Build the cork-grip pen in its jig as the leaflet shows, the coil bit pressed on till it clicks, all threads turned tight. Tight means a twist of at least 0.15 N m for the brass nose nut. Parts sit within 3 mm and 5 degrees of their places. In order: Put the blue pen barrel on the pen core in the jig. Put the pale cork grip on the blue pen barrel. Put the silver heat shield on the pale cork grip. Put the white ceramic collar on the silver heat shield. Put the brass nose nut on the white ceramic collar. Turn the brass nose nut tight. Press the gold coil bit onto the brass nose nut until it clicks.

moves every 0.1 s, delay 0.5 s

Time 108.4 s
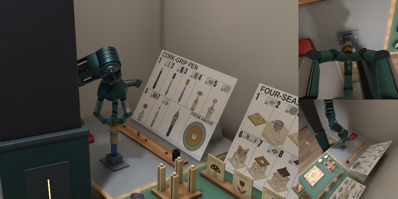C522 R469656590501600500496500400008t500488635i511506635m489506636e405617570

R500502500t500504497i494497496m506496496
R500501500t500499500i500500501m500500501
Rt500498500i501501500m499501500
R499499500t500498500i502501500m498501500
R499496500t500498500i502501500m498501500
R500491501t500494500i505503500m495503500
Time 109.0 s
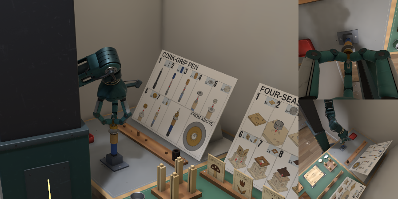C522 R469656590501600500496500400008t500488635i511506635m489506636e404617570

R501479500500501500500t500490500i508505500m492505500
R500468501500502500500t500491501
R495463508500506500500
R489463517500508501500i502501501
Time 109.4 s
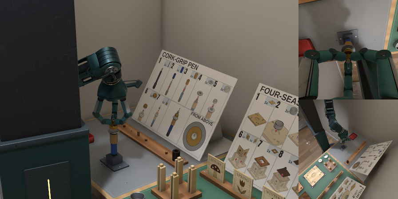C522 R468655590500600500496500400012t500486635i512507636m487507636e404617570

R483471526500504501500
R481480531500498500500
R483489527
R489493518501500501500
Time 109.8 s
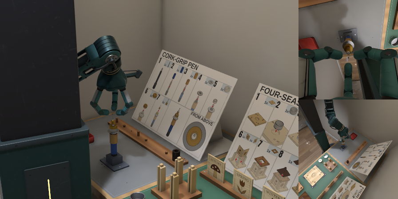C522 R468645590501600500493500400029t500477636i520511636m480511636e407617570

R494497508501501501500
hold
R500500500
hold
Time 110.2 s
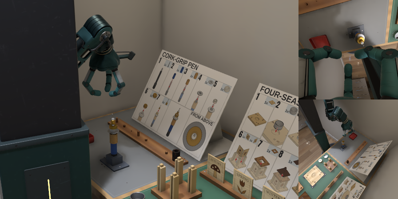C522 R461634601501600500490500400032t500476636i521512637m479512636e408617571

hold
hold
hold
hold
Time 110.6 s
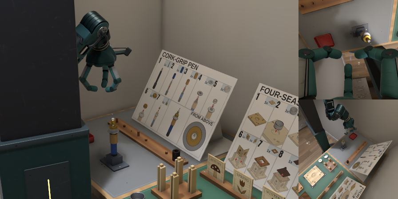C522 R459633604500600500489500401032t500476636i521512637m479512636e408617571

hold
hold
hold
hold
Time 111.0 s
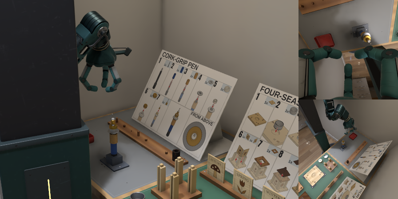C522 R459633604500600500489500401032t500476636i521512637m479512636e408617571

hold
hold
hold
hold
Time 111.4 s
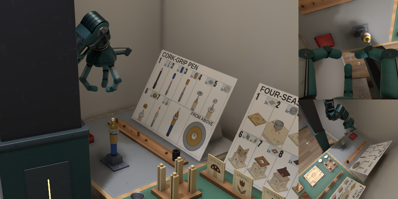C522 R459633604500600500489500401032t500476636i521512637m479512636e408617571

done
